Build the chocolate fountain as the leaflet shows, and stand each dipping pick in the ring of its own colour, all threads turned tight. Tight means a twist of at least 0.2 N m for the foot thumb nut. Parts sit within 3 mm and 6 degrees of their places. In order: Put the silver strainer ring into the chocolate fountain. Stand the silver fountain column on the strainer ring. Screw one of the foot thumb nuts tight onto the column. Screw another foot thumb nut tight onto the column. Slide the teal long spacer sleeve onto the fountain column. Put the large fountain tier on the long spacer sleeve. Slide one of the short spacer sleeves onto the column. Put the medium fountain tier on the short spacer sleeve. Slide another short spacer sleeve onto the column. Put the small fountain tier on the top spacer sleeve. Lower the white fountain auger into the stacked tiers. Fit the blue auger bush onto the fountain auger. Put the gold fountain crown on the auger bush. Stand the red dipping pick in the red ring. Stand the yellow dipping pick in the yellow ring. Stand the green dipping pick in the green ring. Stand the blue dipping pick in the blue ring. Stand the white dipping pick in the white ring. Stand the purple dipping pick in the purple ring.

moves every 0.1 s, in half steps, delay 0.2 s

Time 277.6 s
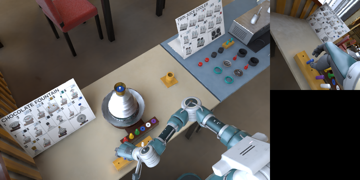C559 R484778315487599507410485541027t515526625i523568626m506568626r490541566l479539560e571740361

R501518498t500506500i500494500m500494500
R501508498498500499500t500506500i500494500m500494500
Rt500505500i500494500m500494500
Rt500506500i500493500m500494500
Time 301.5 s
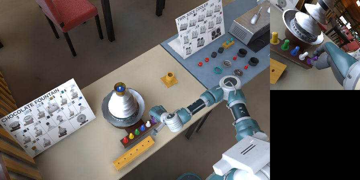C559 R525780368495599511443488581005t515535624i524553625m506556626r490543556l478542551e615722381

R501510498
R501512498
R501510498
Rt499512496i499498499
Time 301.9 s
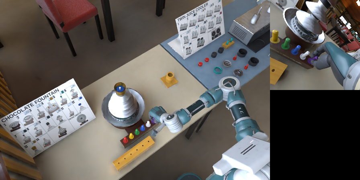C559 R525782368495599511443488581005t515535624i524553625m506556626r490543556l478542551e615723380

hold
hold
Rt499507498i500498499m500495498
Rt500501500i500499500m500499500
Rt500499500i500501500m500501500
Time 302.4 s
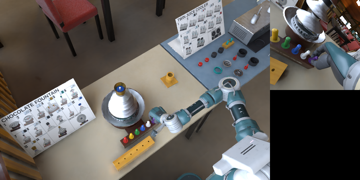C559 R525783368495599511443488581005t515535624i524554625m506556626r490543556l478542551e615723380

Rt500498500i500502500m500501500
Rt500498500i500503500m500502500
Rt500498500i500503500m500503500
Rt500496500i500508500m500506499r500498502l500499501
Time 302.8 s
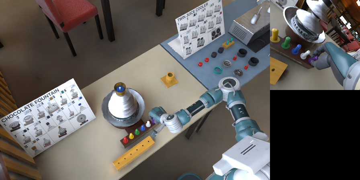C559 R525783368495599511443488581008t515533624i524555625m506558626r490543556l478542551e615723380

Rt500497500r500498506l501498505
Rt500499500r500500505l500498504
Rm500501500r500499503l500500505
R499492498r500500502l500499504
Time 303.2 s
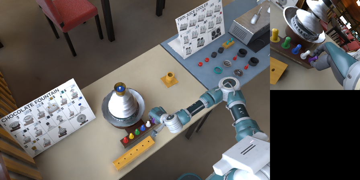C559 R525783368495599511443488581018t515529624i524562625m506563625r490541558l478541552e615723380

R499478498r500500502l501499504e499480504
R501462498r500500502e501472504
R501446496r500500502
R502432492t500495500i500505500m500505500r500500502l500500501
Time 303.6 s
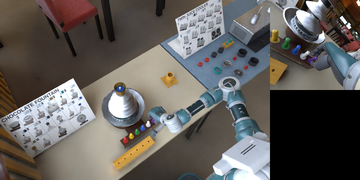C559 R525781368494599511443488581019t515530624i524564625m506564625r490541562l478539558e615722381

R506420487t500489500i500511500m500510500r500500502
R509416484t500485500i500515500m500515500
R510416482t500483500i500516500m500516500r500499501e503452503
R507426483
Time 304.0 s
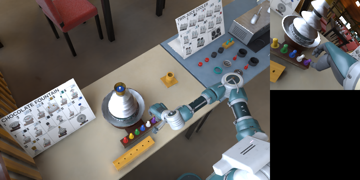C559 R526766367494599511443488581033t515523625i524571625m506571625r490541565l479539560e616714382

R504444487
R503466490
R500484494
hold
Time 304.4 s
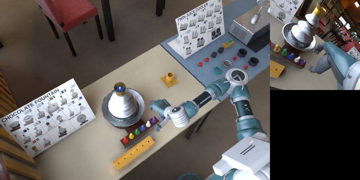C559 R528753364494599511443488581059t515509625i524584625m507584625r490540566l478539560e616707382

hold
hold
hold
hold
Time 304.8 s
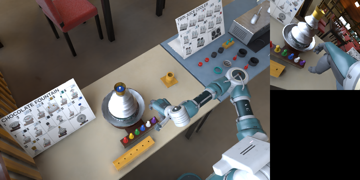C559 R528752364494599511443488581060t515509625i524584625m507584625r490540566l478539560e616706382

hold
hold
hold
hold
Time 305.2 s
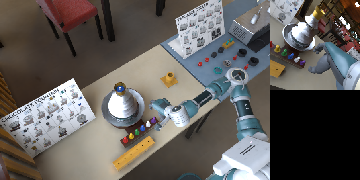C559 R528752364494599511443488581060t515509625i524584625m507584625r490540566l478539560e616706382

hold
hold
hold
hold
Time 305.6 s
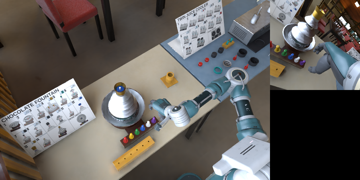C559 R528752364494599511443488581060t515509625i524584625m507584625r490540566l478539560e616706382

done
